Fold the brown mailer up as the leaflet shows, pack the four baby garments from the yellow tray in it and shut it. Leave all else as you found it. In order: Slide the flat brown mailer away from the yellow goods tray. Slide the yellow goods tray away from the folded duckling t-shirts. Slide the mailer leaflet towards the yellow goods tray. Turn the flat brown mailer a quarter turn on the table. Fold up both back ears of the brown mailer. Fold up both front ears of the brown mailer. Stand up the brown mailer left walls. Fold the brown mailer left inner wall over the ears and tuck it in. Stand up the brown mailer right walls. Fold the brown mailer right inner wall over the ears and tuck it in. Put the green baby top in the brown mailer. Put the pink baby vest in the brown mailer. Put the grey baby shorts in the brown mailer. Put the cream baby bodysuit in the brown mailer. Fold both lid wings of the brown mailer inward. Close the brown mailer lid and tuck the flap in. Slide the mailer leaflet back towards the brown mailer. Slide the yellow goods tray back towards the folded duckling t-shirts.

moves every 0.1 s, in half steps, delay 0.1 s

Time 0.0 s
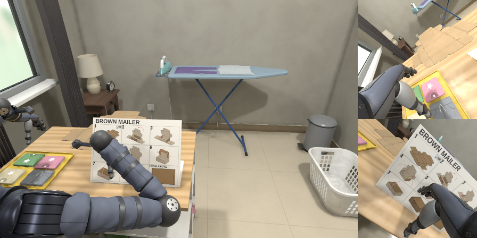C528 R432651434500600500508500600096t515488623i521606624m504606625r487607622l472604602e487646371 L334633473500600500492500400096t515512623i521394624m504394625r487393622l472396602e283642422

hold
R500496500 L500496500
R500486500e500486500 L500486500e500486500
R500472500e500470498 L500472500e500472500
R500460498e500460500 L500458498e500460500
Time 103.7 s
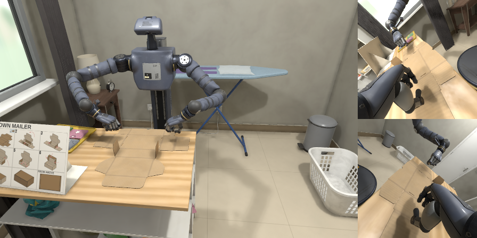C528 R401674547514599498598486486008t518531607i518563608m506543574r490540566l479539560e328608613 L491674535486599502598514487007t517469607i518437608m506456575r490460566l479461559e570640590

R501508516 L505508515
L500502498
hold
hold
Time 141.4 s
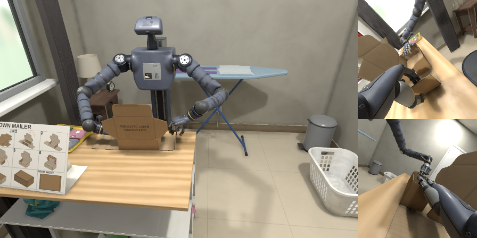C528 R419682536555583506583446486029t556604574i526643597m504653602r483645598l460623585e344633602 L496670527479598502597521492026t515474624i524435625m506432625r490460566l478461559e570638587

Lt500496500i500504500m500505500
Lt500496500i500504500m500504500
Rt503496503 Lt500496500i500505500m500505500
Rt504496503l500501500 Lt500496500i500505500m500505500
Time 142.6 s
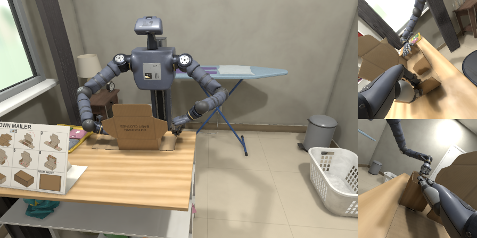C528 R419682536555583506583446486030t555604574i526643597m504653602r483645598l460623585e344633602 L496670527479598502597521492001t515463625i524448626m506447625r490460566l478461559e570638587

Rt506496503 L504502497t502485495i498508497m499505497
L502498498501500496500r500500497
Rt501497504l499500500 L492486499500500490500i497509497m500505498r500500497l501499498
Rt501497504 L480478500499500484500t501487495i497509496l501499498
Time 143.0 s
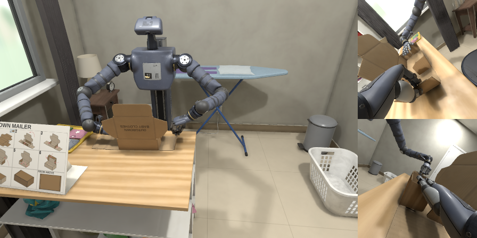C528 R419682536555583507583446486030t558603573i526643597m504653602r483645598l460623585e344633602 L497669527481598502598519492000t515461624i525448626m506448624r490460562l479461556e570637586

L474474501499500482500r500500497l500500498
Rt502497503l500500499 L469474499498500480500r500500497l500500498
L462474501498502476500
Rl500499501 L458474502497502474500i497508497r500499498l500499498
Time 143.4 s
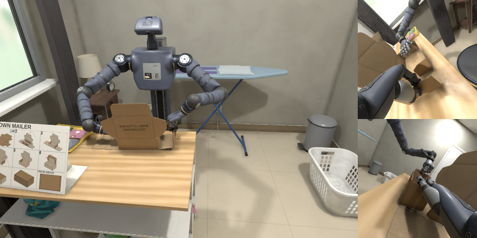C528 R419682536555583507583446486030t557603574i526643597m504653602r483645598l460623584e344633602 L490663527498600500600502491000t515462624i524449626m506448624r490460559l479460553e565634578

Rt503496504 L456476502497500474500
L454478502497500474500
Rl501499501 L452484503499500474500r500499499l500499499
Rt500498504 L450490503499500474500
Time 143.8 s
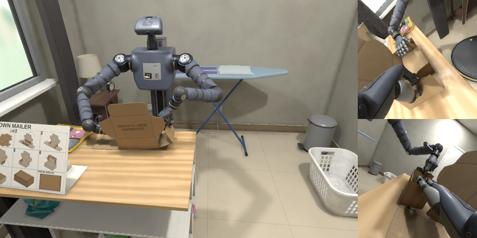C528 R419682536555583507583446486031t558602574i526643597m504653602r483645598l460623585e344633602 L483659528516599498598484492000t515462624i524448626m506448625r490459557l478459552e558631571

Rt498498504 L447492501497500472500
Rt498498504l500499501 L447494501497500472500m500504498r499499499
Rt498498504l500500501 L448500503497500474500
L448508503499500474500
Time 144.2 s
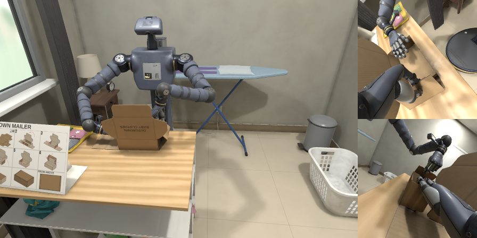C528 R419682536555583507583446486030t554603575i526643597m504653602r483645598l460622585e344633602 L472657529539592496592460493000t515463624i524448626m507448625r490458556l478458551e541627559

L448512503499502474500
Rt500498503l499500500 L468508502499502484500
L518500497502500510500e532500508
Rt500498503 L564498492506500531500
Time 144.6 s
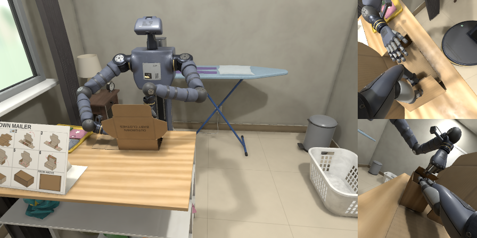C528 R418682536556583506583446487030t552604575i526643597m504653602r483645598l460623585e344633602 L468657529548587495587451493000t515463624i523448626m507448625r490458556l478458551e535625556

Rt501498503 L584506493505502540500
Rt501499502l500499501 L572510493504502534500
Rt501499502 L536506495503500518500
Rt500499502 L508502497501500506500
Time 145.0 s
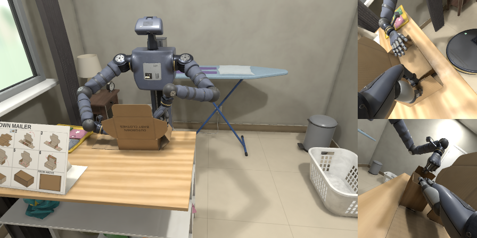C528 R419682536555583506583446487029t551605575i526643597m504653602r483645598l460623585e344633602 L481658528528596497596472492000t515462624i523449626m507448625r490458556l478458551e552628565

Rt499499502l500500499
hold
Rl500499500
Rl501498502
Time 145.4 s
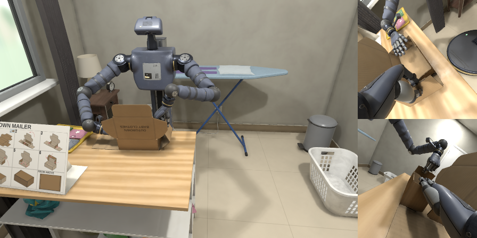C528 R419682536555583506583446487028t549606574i526643597m504653602r483645598l460623584e344633602 L481658528527596497596472492000t515462624i523449626m507448625r490458556l478458551e553628565

Rl501500500 Lt501490497i499505498m499503498
Rl500501500 Lt500497499i500502499m500501499
Lt500501500i500499500m500499500
Lt500502500i500498500m500498500
Rl500498502 Lt500503500i500497500m500496500
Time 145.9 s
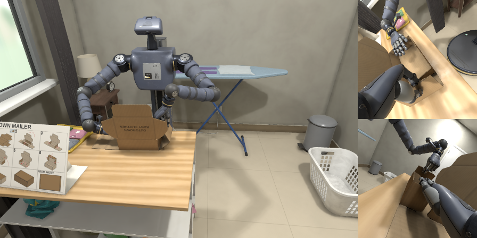C528 R419682536555583506583446487028t549606574i526643597m504653602r483645598l460624584e344633602 L481658528528596497596472492001t515463624i524448626m507447625r490458556l478458551e553628565

Lt500504500i500495500m500495500
Lt500512500i500486501m500486501r500502503l500500503
Lt500515500i500485500m500484501r500502506l501502505
Rl499499501 Li500486499r500502505l501503504
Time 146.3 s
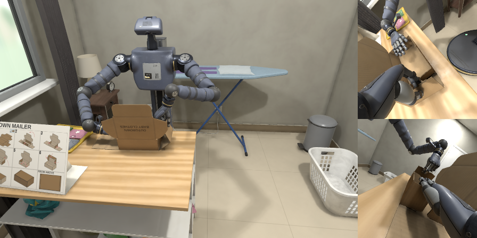C528 R419682536555583506583446487028t549606574i526643597m504653602r483645598l461622586e344633602 L481658528528596497596472492013t515469624i524442626m506440625r490458557l478458552e553628565

Lt500506500i500492499m500494500l501502504
Lt501500500r500500502l500501504
Lm500499500r500500502l500500503
L502494498500500502500r500500502
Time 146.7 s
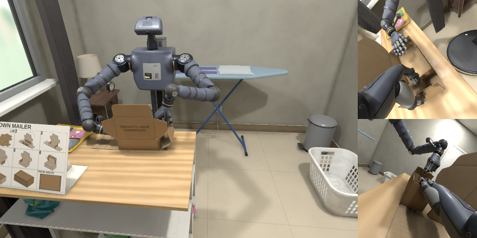C528 R419682536555583506583446487028t549606574i526643597m504653602r483645598l460622586e344633602 L481658528528596497596472492037t515480624i524428625m507428625r490460563l478461558e553628565

L508466499502500510500r500500502
L520444496503500518500r500500502
Rl500500501 L542456494503500526500
L560478493504500534500
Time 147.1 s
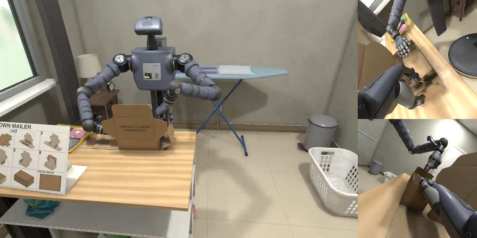C528 R419682536555583506583446487028t549606574i526643597m504653602r483645598l460622586e344633602 L484650528518598498598482491037t515479624i524427625m507427625r490460565l478461559e558626568

Rl501500500 L568492492505500538500
Rl500500499 L568498492503500538500
Rl500499500 L566500492503500536500
Rl499501499 L561504491504500536500
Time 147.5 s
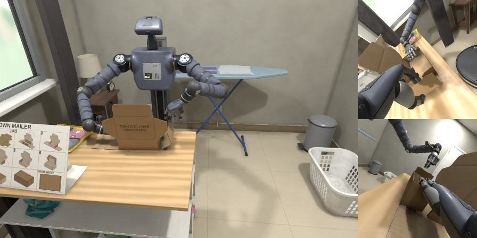C528 R419682536555583506583446487028t549606574i526643597m504653602r483645598l461622587e344633602 L496648527493600500599507491037t515479624i524427625m507427625r490460566l478461559e569628578

Rl499501498 L555510492504500536500
L550520493504500536500
Rl499501498 L539530493505500536500
Rl499502497 L528540495505500536500
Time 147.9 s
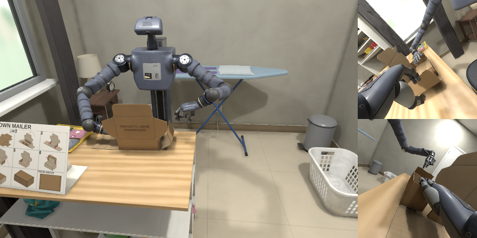C528 R419682536555583506583446487028t549606574i526643597m504653602r483645598l461621588e344633602 L508650526463593503592537492037t515479624i524427625m507427625r490460566l478461559e576633590

L511550496505500536500
Rl499502496 L496558499505500536500
Rl499502496 L470562501504500536500e468550512
Rl499502495 L452558503502500534500
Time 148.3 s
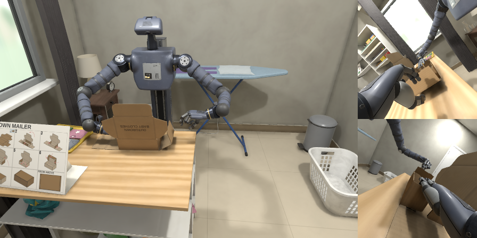C528 R419682536555583506583446487028t549606574i526643597m504653602r483645598l460622587e344633602 L509660526438579505578562493037t515479624i524427625m507427625r490460566l478461559e571643594

Rl499503495 L453550500503500526500
Rl499503494 L465540500503500518500
Rt502499502l499503493 L472536501501500516500
Rl499504493 L470534501501500516500
